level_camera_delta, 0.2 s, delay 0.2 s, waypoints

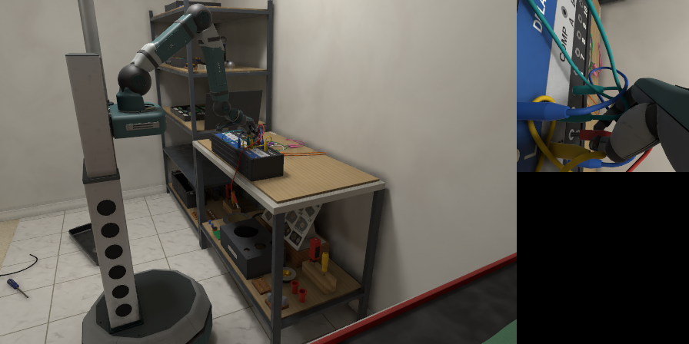R 0 406 1544, 62 77 -13, 33 -11 94, 0, tips 11 35 124, 16 56 125, 7 45 63. Base. Camera 1339, 0 35 94, 100 0 0

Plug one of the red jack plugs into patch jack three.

R500511496498500500499t510543475i509459473m500500500 B500500500
